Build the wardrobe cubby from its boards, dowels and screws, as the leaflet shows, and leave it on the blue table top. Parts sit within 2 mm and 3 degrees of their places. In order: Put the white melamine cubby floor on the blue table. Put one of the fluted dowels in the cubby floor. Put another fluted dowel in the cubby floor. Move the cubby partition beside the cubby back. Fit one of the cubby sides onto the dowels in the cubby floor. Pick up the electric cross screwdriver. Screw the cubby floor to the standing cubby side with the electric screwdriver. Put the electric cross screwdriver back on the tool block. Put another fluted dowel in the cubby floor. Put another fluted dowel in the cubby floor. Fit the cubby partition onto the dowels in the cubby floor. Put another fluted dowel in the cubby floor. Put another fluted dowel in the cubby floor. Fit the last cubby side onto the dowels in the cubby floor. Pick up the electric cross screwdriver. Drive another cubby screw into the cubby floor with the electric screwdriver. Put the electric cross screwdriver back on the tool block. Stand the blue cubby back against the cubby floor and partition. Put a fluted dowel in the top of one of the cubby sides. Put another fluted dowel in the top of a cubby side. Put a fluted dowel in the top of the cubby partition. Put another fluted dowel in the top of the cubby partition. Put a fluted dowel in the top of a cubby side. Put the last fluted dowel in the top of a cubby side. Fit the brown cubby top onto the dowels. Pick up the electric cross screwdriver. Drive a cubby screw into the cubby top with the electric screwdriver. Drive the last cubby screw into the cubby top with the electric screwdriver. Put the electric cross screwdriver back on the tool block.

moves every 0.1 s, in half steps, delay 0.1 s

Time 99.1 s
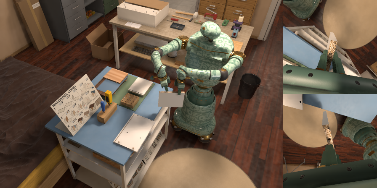C544 R551829603531595500500500600000e531793675 L576841603500600500499500400015e646790604

B506538486
B504526490
B502512495
hold
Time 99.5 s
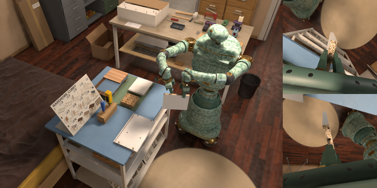C544 R559829597531595499504500600000e543793669 L583841596500600500495500400015e654790593

hold
B501501500
B503501499
B504501499
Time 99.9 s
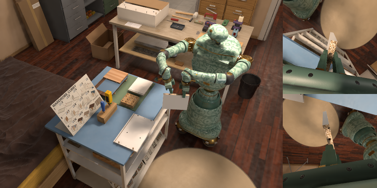C544 R558829597531595499504500600000e543793669 L582841596500600500495500400015e654790592

B504501498
B505501497
B506502497
B506502497
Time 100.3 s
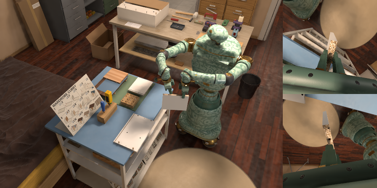C544 R556829596531595498505500600000e542793667 L581841594500600500494500400015e652790590

B507503497
L501496503 B508503497
B509503496
B510504495
